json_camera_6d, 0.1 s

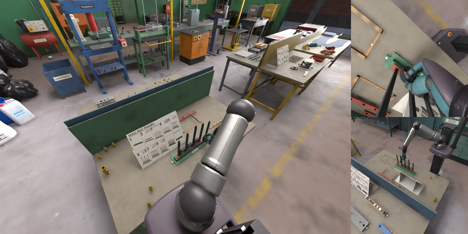R 251 157 1042, -52 -11 85, 32 89 31, 1, tips 15 39 124, 24 55 125, 7 55 125, -10 43 56, -22 42 51. Base. Head -31 45. Camera 965, 0 -71 -71
{"arm": {"position": [0.251, 0.157, 1.042], "rotation": [0.794, -0.432, 0.427, 0.317, 0.895, 0.314], "gripper": 0.001, "thumb": [0.015, 0.039, 0.124], "index": [0.024, 0.055, 0.125], "middle": [0.007, 0.055, 0.125], "ring": [-0.010, 0.043, 0.056], "little": [-0.022, 0.042, 0.051]}, "base": [0.000, 0.000, 0.000], "head": [-0.542, 0.784]}

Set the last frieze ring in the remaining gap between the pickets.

{"arm": {"position": [0.248, 0.154, 1.047], "rotation": [0.792, -0.430, 0.434, 0.315, 0.896, 0.312], "gripper": 0.000, "thumb": [0.016, 0.049, 0.120], "index": [0.022, 0.048, 0.122], "middle": [0.005, 0.047, 0.121], "ring": [-0.011, 0.044, 0.055], "little": [-0.022, 0.042, 0.051]}, "base": [0.000, 0.000, 0.000], "head": [-0.541, 0.785]}
